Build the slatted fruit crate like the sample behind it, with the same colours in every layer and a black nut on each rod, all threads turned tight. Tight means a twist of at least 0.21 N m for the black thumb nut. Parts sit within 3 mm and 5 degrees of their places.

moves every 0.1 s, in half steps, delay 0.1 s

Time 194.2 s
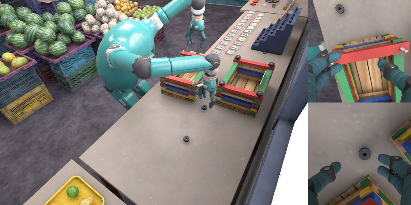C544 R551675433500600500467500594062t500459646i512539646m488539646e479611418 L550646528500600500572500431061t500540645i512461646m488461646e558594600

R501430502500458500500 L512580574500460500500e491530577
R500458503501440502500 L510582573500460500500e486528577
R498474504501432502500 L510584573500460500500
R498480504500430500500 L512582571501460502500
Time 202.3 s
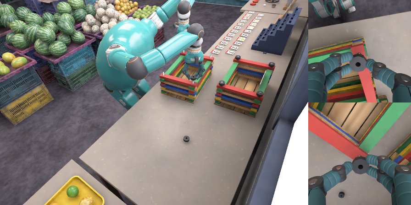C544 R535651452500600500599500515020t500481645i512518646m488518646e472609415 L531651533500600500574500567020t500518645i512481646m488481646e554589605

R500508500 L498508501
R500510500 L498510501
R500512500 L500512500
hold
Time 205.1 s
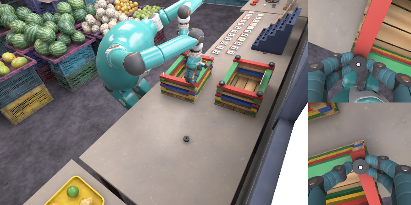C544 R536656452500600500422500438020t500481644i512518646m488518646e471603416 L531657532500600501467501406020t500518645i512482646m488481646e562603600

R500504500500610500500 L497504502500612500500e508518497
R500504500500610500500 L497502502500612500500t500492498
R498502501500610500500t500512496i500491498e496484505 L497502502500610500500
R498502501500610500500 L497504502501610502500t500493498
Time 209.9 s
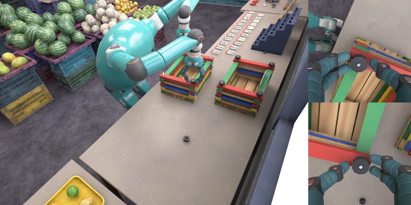C544 R535657452500600500599500487033t500474646i512525647m488525647e472610414 L532657533500600500600500491032t500525645i512476646m488476646e557595603

R502500499500462500500 L500500500500462500500
hold
R500500500500498500500
R500500500
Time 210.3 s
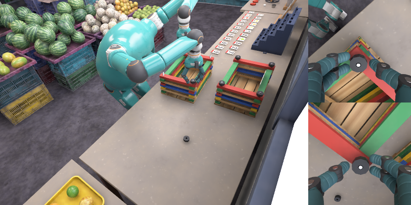C544 R535657452500600500598500520033t500474646i512525647m488525647e472612414 L532657533500600500597500523032t500525645i512476646m488476646e556593604

hold
Rt500504500i500495500m500495500 Lt500496500i500504500m500504500
R500500500500504500500t500505500i500494500m500494500 L500500500500502500500t500495500
R500500500500506500500t500505500i500494500m500494500 L498500501500504500500t500495500i500504500m500504500
Rt500502499i500497499m500497499 L497500500500504500500t500499500i500501500m500501500
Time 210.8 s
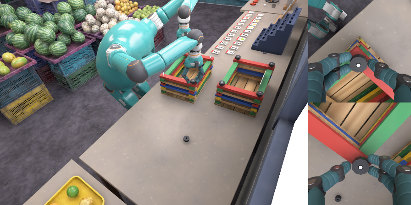C544 R535657452500600500598500519026t500478646i512521647m488520647e472612414 L532657533500600500598500522026t500522646i512479646m488479646e556593604

R498500501500502500500t500508498i500494498m500493498 Lt500495498i500503499m500503499
R498500501500504500500t500510496i500492497m500492497 L499500498500504500500t500489496i500507498m500507498
R500500500500508500500t500511496i500492497m500491497 L500500500500508500500t500484493i500511496m500511496
R500500500500522500500t500509497 L500498500500522500500t500483493i500511496m500511496
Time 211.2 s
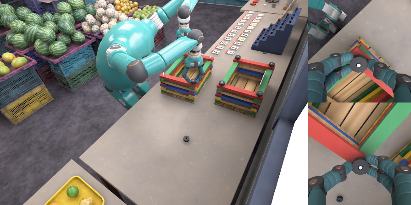C544 R535657452500600500599500516020t500481645i512518646m488518646e472612414 L531657533500600500598500518022t500520645i512482646m488481646e556593603

R500498500500542500500t500509497i500492498 L499498498500542500500m500511497
R500498500500572500500e497486502 L499498498500568500500t500484494
R500500503500598500500 L497498500498590501500i500510497
R498500501499608498500 L497498500498598501500
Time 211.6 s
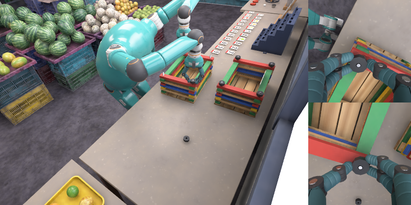C544 R535657452500600500597500474020t500481645i512518646m488518646e472610414 L531657533500600500598500479020t500519645i512482645m488482646e557595603

R500500500499610498500i500493498 L499498498500600500500e506512495
R500500500500610500500t500508497i500494498e498486504 L499500498500600500500t500485494i500509497m500510496
R500498500500610500500t500505499i500496499m500495499 L497498500500600500500t500486495m500510497
R500500500500610500500 L497498500500600500500t500487495m500509497
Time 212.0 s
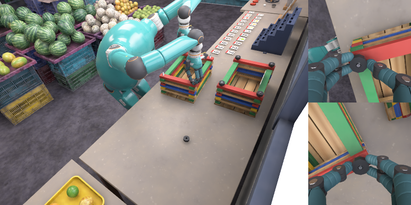C544 R535657453500600500547500412020t500481645i512518646m488518646e472608415 L531657533499600500557501418020t500519645i512482646m488482646e559598602

R500500500499610498500e497488502 L497500500500602500500i500508497
R500500500499610498500i500496499 L498500501499602498500
R500500500500612500500t500505498i500497499m500496498e496484505 L498498501499600498500e506512498
R500500500500612500500t500504499m500496499 L498498501500600500500
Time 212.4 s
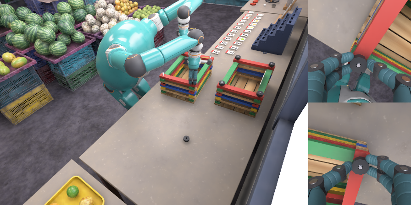C544 R536657452500600500466500406021t500480645i512518647m488518647e471606416 L531657533500600500484500401021t500520645i512482646m488482646e561603601

R500500500499610498500m500497499 L498500501500600500500i500508498
R500500500499610498500 L500500503500600500500e506516498
R500500500500610500500i500498499 L500500503500600500500t500487496
R500500500500610500500e496484505 L500500503500600500500
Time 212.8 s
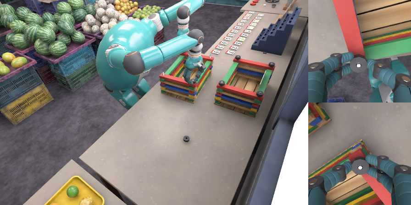C544 R536657452500600500407500462021t500480645i512518647m488518647e470603416 L531657533501600500421501439021t500520645i512482646m488482646e563606600

R500500500500610500500 L500500503501600502500
R500500500500610500500 L500500503500600500500e506518498
R500500500500610500500 L500500503498600501500t500489496i500507498m500507498
R498500501500610500500 L501500502500602500500t500490496i500506498
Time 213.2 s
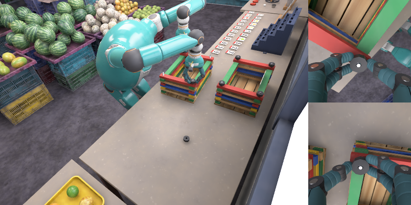C544 R536657452500600500410500543021t500480645i512518646m488519647e470600417 L531657533501600500400501510021t500520645i512482646m488482646e564610599

R500500500500612500500e495482506 L501500502500602500500m500506498e505518494
R500500500498612501500 L501500502500600500500t500491497i500505498
R498500501497610500500 L501500502500600500500
R498500501499610498500 L502500499500600500500i500506498e506520495
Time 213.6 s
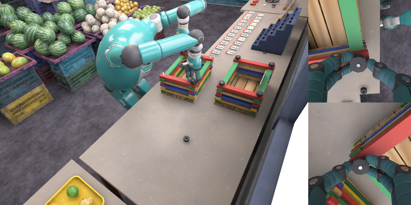C544 R536657452500600500471500596021t500480645i512518646m488519647e469597418 L531657533501600500435501576021t500520645i512482646m488481646e566615598

R499500498500610500500e495482506 L502500499500600500500
R500500500500610500500 L502500499500600500500t500490496
R500500500499602498500 L502500499500594500500
R500500500499564498500 L502500499500558500500
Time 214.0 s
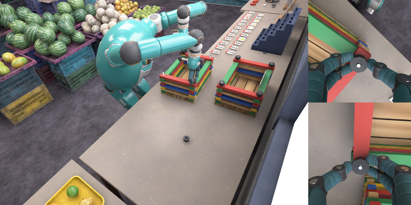C544 R535657452500600500550500586021t500480645i512518646m488519647e469593420 L531657534500600500504500600021t500520645i512482646m488481646e567619596

R499500498500524500500 L500500497500520500500t500489496i500507498m500507498
hold
L499500498500500500500t500488496
hold
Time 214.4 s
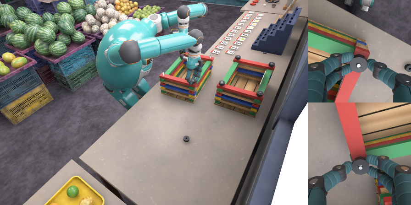C544 R535657452500600500566500575021t500480645i512519646m488519647e468593420 L531657534500600500521500598021t500520645i512482646m488481646e567622595

hold
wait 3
R499500498500498500500t500502499i500498499m500498499 L500500497500496500500t500494498i500503499m500504499
R499500498500494500500t500499500i500499500m500499500 L500500497500494500500t500499500i500501500m500501500
R500500497500490500500t500498500i500501500m500501500 L499500498500490500500t500501500i500498500m500498500
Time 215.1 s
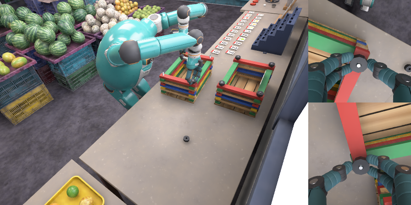C544 R535657452500600500565500576022t500480645i512519646m488519647e468593420 L531657534500600500520500598022t500520645i512482646m488481646e567622595

R500500497500486500500t500497500i500503500m500503500 L500500500500484500500t500502500i500497500m500497500
R500500500500468500500t500496500i500504500m500504500 L500500500500466500500t500503500i500496500m500496500
R500500500501444502500t500496500i500504500m500504500 L500500500500444500500e498484507
R502500499501416502500i500502500m500503500 L497500500500418500500i500497500
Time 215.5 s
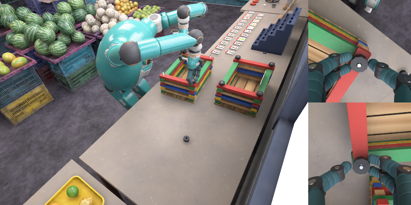C544 R535657452500600500549500587029t500477645i512523647m488523647e468593420 L531657533500600500500500600028t500523646i512479646m488478646e567621595

R503500500502396499500e502510496 L497500500500396500500e495474509
R501502502500388500500 L500500500500388500500t500501499i500498500m500499500
R501500502500386500500 L500500500500388500500m500499500e493474510
R501500502501386502500 L499500498500388500500t500501500
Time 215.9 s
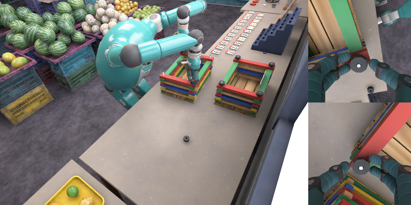C544 R535657452500600500464500593032t500475645i512524647m488525647e469597418 L531657533500600500423500564031t500525645i512476646m488476646e565614598

R501500502501388502500 L499500498500386500500
R501500502500388500500e505510496 L499500498500386500500e492476509
R501500502500386500500 L500500500500386500500
R500500503500386500500 L502498499500386500500
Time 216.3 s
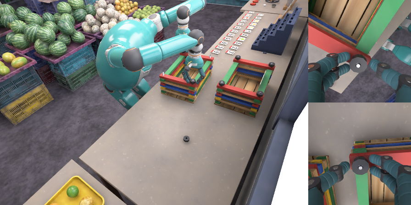C544 R536657452500600500410500544032t500475645i512524647m488525647e470599417 L530657533500600500400500495032t500526645i512476646m488476646e564610599

R500502503500386500500 L502500499500388500500e492476509
R498500501501386502500 L500500497500388500500
R498500501501386502500e503510498 L502500499500386500500
R501500502500388500500 L502500499500386500500
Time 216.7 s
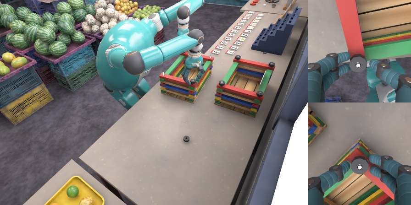C544 R535657453500600500408500460032t500475645i512524647m488525647e471603416 L531657533500600500438500421032t500526645i512476646m488476646e563606600

R498500501500388500500 L502500499500388500500e491478505
R497500500500386500500 L502500499500388500500
R498500501500386500500e500508497 L503498500502386499500
R500500500501386502500 L501500502501386502500
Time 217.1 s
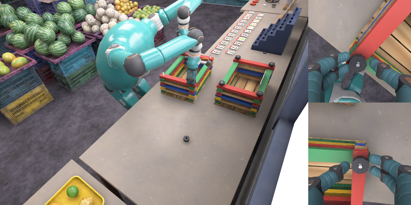C544 R535657453500600500470500405032t500475645i512524647m488525647e471605415 L531657532500600500519500402032t500526645i512476646m488476646e561601601

R500498500501386502500 L501500502500386500500e490480507
R499500498500386500500 L501500502500386500500
R497502500500386500500 L501500502500388500500e488478507
R499502498501388502500 L501500502500388500500
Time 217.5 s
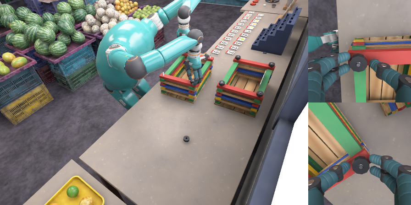C544 R535657453500600500553500415032t500475645i512524647m488525647e471608415 L531657533500600500587500450032t500526645i512476646m488476646e559597602

R499500498501388502500e502506499 L501498502502388499500
R500500497500386500500 L500500503500386500500
R500498497500390500500 L498500501500390500500
R500500500501406502500 L498500501501408502500e490482503
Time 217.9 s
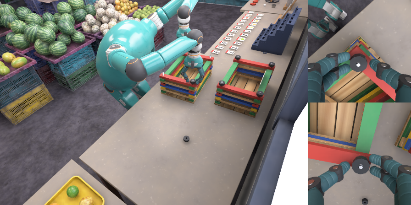C544 R535657452500600500599500483032t500475645i512524647m488525647e472610414 L531657533500600500595500533032t500526645i512476646m488476646e557593603

R500500500500430500500 L500500500500430500500
R500502500500462500500 L501500502500460500500
R500500500500486500500 L500500500
hold
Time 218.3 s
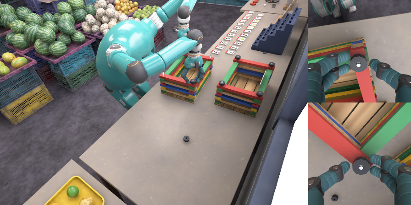C544 R535657452500600500596500526032t500475645i512524647m488525647e472612414 L531657533500600500572500569032t500526645i512476646m488476646e555590604

hold
R500500500500504500500t500504500i500496500m500495500 L498500501500504500500t500496500i500503500m500504500
R500498500500506500500t500505500i500495500m500494500 L498500501500506500500t500495500i500504500
Rt500505500i500495500m500494500 Lt500495500m500504500
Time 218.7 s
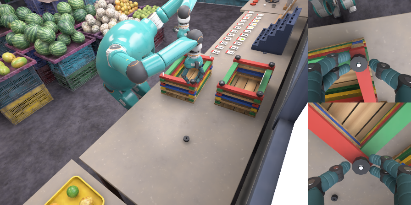C544 R535657452500600500597500525029t500477645i512522647m488523647e472612414 L531657533500600500573500568029t500524645i512477646m488478646e555591604

R501500502500502500500t500502499i500498499m500497499 L499500498t500496500i500504500m500504500
R501500502500504500500t500507497i500494498m500493497 L499500498500504500500t500496499i500502500
R500500500500510500500i500495498 L500500500500508500500t500488496i500507498m500508498
R500500500500524500500t500505499m500496499 L500500500500522500500t500481492i500511496m500513495
